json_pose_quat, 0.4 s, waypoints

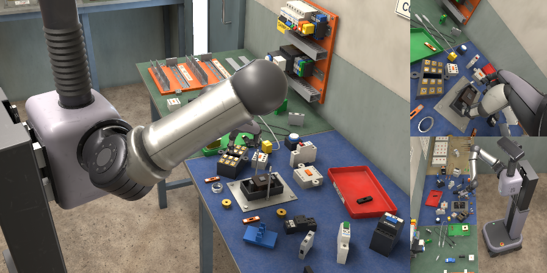R 446 -40 141, 2 8 -100, 97 -25 0, 38, tips 13 4 105, 13 74 106, 5 36 62, -8 34 55. Base. Camera -148 -757 792, 46 70 -55, 83 -55 0
{"arm": {"position": [0.446, -0.040, 0.141], "rotation": [0.027, -0.791, -0.610, -0.032], "gripper": 0.038, "thumb": [0.013, 0.004, 0.105], "index": [0.013, 0.074, 0.106], "middle": [0.005, 0.036, 0.062], "ring": [-0.008, 0.034, 0.055]}, "base": [0.000, 0.000, 0.000]}

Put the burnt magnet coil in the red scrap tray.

{"arm": {"position": [0.484, -0.064, 0.097], "rotation": [0.041, -0.791, -0.609, -0.053], "gripper": 0.040, "thumb": [0.012, 0.003, 0.105], "index": [0.013, 0.075, 0.106], "middle": [0.005, 0.036, 0.063]}}
